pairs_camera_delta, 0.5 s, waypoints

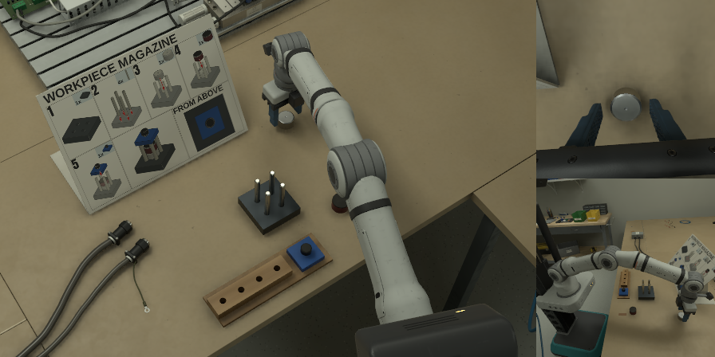R 42 -151 2096, -3 55 83, 82 -46 34, 58. Camera 1702, 2 -55 -84

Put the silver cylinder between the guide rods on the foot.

position x=+0 y=+7 z=+12 rotation rx=+0.1 ry=+0.4 rz=-0.3 grip=-40
